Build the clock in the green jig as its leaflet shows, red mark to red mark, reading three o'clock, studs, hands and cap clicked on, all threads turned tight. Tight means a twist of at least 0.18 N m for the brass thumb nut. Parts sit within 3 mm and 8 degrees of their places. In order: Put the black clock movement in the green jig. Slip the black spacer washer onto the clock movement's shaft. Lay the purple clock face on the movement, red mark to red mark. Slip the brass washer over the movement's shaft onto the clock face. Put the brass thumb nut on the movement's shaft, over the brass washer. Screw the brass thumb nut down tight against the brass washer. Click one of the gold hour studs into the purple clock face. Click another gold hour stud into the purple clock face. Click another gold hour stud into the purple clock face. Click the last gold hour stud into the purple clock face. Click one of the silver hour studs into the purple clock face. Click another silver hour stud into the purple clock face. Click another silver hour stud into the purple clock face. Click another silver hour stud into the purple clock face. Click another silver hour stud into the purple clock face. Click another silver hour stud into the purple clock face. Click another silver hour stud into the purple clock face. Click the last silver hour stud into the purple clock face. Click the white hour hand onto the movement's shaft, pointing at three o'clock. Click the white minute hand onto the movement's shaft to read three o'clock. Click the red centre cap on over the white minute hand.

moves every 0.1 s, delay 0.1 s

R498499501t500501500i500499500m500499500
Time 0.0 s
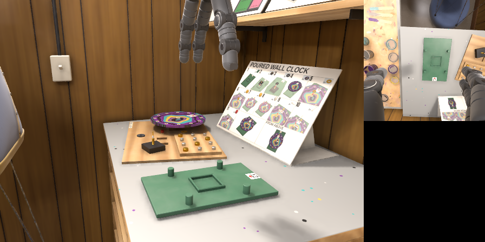C516 R516508383500600499469500595152t500408677i515590678m485590678e460400291

R498498495501500499500t500509500i500491500m500491500
R497497486503500499500t500512500i500488500m500488500
R495495472505499498500t500511499i500489499m500489499
R494494459507499498500t500508499i500490499m500490499
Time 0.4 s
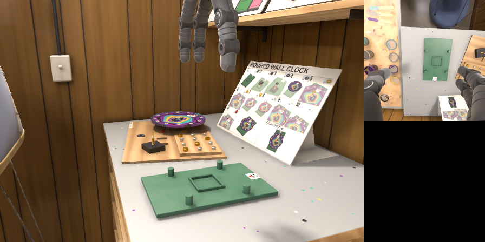C516 R515508379501600503469498595139t500418677i515580679m485580679e458402286

R492493454509499498500t500506500i500489500m500489500
R492494457510498498500t500506500i500488500m500488500e472554439
R492495460510498498500t500506500i500488500m500488500e475559445
R493495464509499499500t500507500i500488500m500488500e477561451
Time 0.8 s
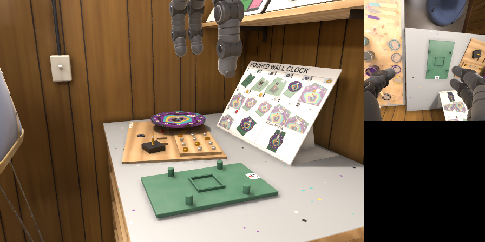C516 R513505360504598518466484593117t500427677i515566678m485566678e445421260

R492495467510499499500t500508500i500488500m500488500
R492496472509498500500t500509500i500495500m500495500
R493497480507498501500t500509500i500495500m500495500e487540479
R494497489506499501500t500509500e487524487
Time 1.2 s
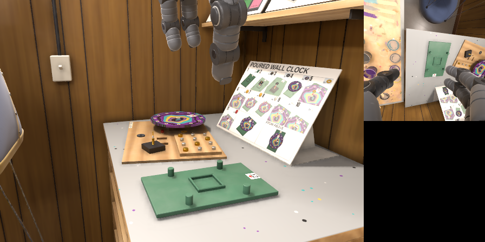C516 R510504346505594534463470588096t500437677i515555678m485555678e436449241

R494497492505499501500t500499500m500498500e488520489
R494497492506499501500t500508500i500490500m500490500e487521489
R495498493506499501500t500503500i500499500m500499500e489522490
R495498496506499501500t500505500i500502500m500501500e494522493
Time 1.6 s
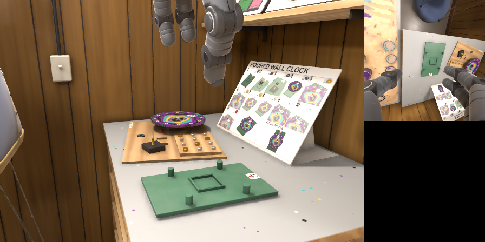C516 R508503343503590543463461584083t500443677i515549678m485549678e430458236

R495499501505499502500e498521494
R495499503505499502500e501520496
R495498503505498502500i500501500e499521494
R495498502505498501500e500523495
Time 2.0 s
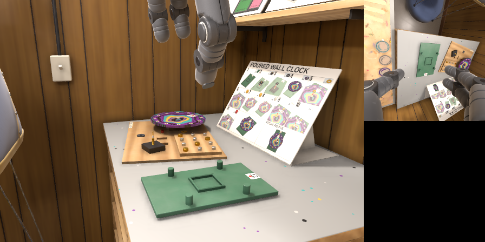C516 R506503343500586551462453580084t500446677i515552678m485552678e428466233

R496498502505499501500e500524495
R495498505506499502500e500522496
R493499516508497504500e500518496
R491500526510496505500e497510497
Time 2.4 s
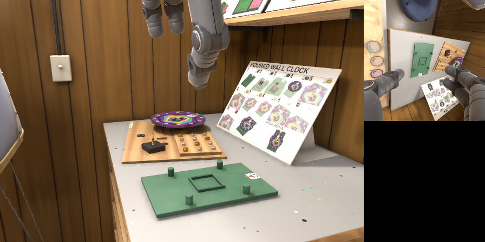C516 R504503344496581559462445574084t500446677i515552678m485552678e427474232

R490500531511496506500e492503496
R488498539512496506500e499509498
R484498551512496506500e515526502
R484496549508496505500e530537508
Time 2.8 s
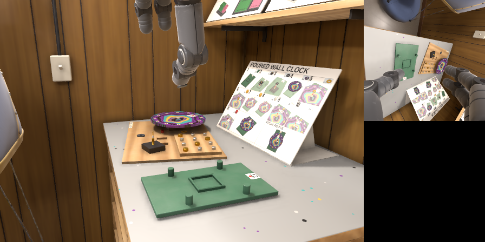C516 R499503360486570570463431562084t500446677i515553678m485552678e429480231

R482493540503496502500e540540513
R482493528499496499500e541536516
R485493520497497498500e537525518
R489495515495498498500e533514518
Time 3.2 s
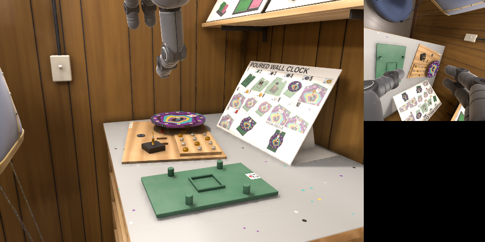C516 R492501375481568571461428558084t500446677i515553678m485552678e448499238

R492498512494499498500e523503514
R494499510495499498500e512493507
R496500509496499498500e507489503
R496500509496499498500e504487502
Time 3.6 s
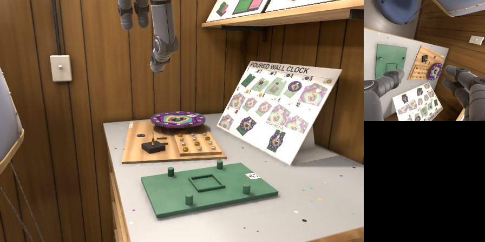C516 R489501379482574565458434563084t500446677i515553678m485552678e461502245

R496500511496500499500
R496500513496500498500
R497501513496499498500e502481502
R496501512495499498500e502477500
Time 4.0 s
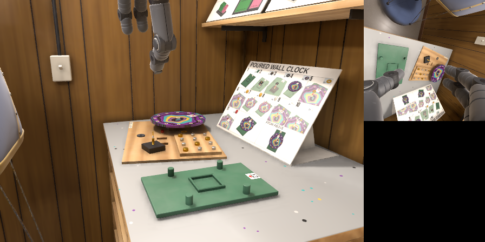C516 R488502384484578561456440566084t500446677i515553678m485552678e467498249

R496502515495500498500e506479506
R497503519494500498500e514481510
R498503520494499497500e516481513
R497504520494499497500e515480514
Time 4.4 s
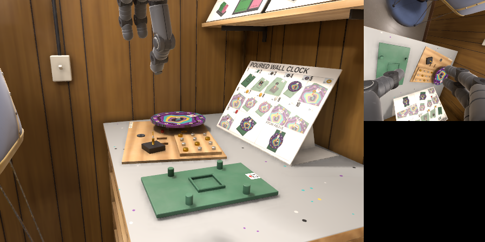C516 R487504391486583554453447571084t500446677i515553678m485552678e472488253

R496505524493499497500e520477519
R496508534491499497500e530471530
R497511542490499496500e534463541
R498512546489499496500e533456547
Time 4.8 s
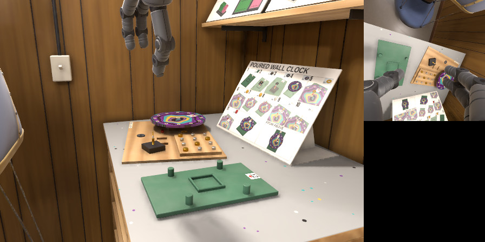C516 R487508403488590543450458575084t500446677i515553678m485552678e484476265

R498512547489499496500e530452552
R498512547490499496500e524450554
R498512546491499496500e517449554
R499512545492499496500e511448556
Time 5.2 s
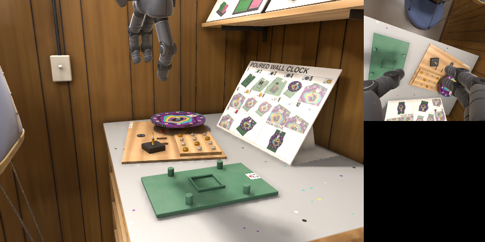C516 R487514423493596527447473580084t500446677i515553678m485552678e499454290

R499512545492499497500e507449558
R499512545492499497500e508460562
R499513545492499497500e513476566
R500513546493499497500e514486568
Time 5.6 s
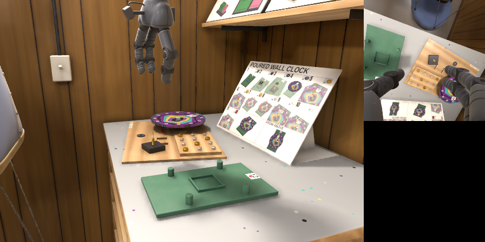C516 R487521442496599513444487582084t500446677i515553678m485552678e504431319

R500512544494499497500e505480564
R499511539494499498500e492469558
R498508530495500498500e487469544
R498505521497500498500e491482529
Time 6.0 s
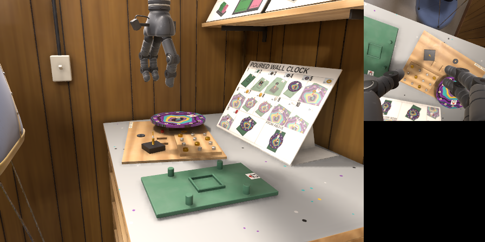C516 R488527459499600502443498582084t500446677i515553678m485552678e505420349

R499502512e497494514
R500500506
hold
hold
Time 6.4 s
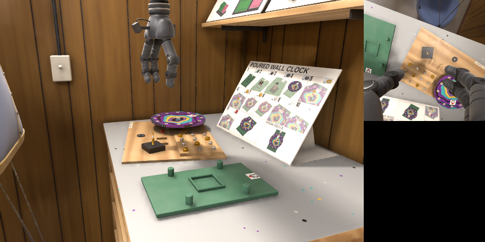C516 R488528463500600500443500582084t500446677i515553678m485552678e502415358

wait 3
R498499501
hold
R498498501
R498498501
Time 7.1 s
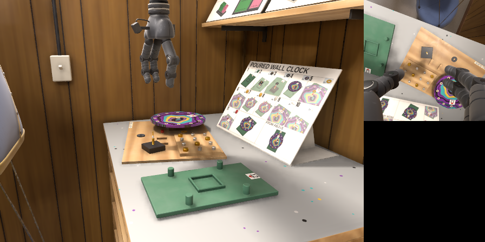C516 R488528464500600500443500582084t500446677i515553678m485552678e502415358

hold
R498500501
R496509501
R494521500
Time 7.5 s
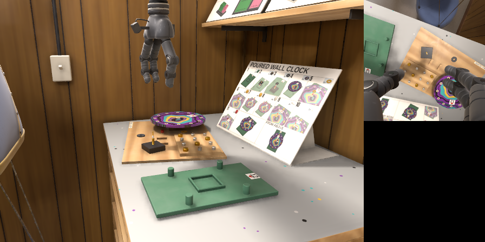C516 R488528464500600500443500582084t500446677i515553678m485552678e502415358

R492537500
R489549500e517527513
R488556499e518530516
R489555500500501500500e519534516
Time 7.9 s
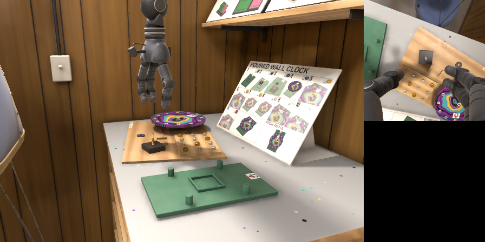C516 R484547463500600500443500582084t500446677i515553678m485552678e508423363

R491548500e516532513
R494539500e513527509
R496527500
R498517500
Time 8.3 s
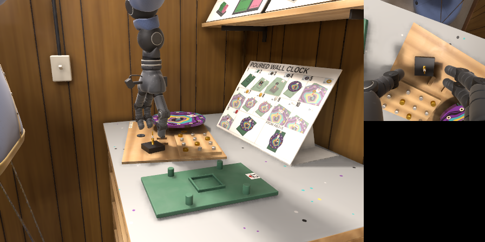C516 R481567463500600500444500583084t500446677i515553678m485552678e515436370

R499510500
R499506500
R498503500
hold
